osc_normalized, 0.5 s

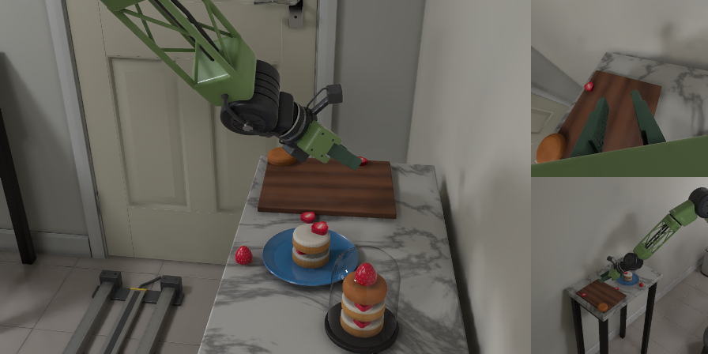R 1073 32 83, 76 -17 -63, -21 -98 0, 37. Base. Camera 361 -632 604, 54 68 -50, 78 -62 -1

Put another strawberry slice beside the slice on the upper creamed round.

[0.521, 0.319, -0.121, -0.001, -0.035, 0.035, 0.29, 0.000, 0.000, 0.000]
